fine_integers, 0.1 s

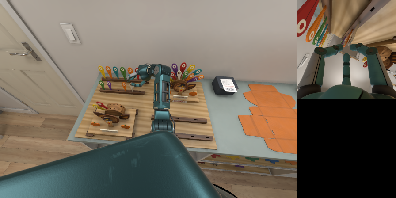R 104 605 132, -70 31 -65, -39 -92 -2, 22, tips 0 -19 153, 17 10 153, -17 10 153. Base. Head 73 54. Camera 52 70 657, 17 57 -80, 96 -29 0
10358,60533,13183,-26456,5209,12202,2209,0,-1923,15256,1691,976,15255,-1669,964,15264,0,0,0,12803,9351

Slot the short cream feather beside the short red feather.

10325,60457,10970,-26417,5175,12246,2226,0,-1920,15260,1691,961,15259,-1642,991,15267,21,-1,0,12802,9351
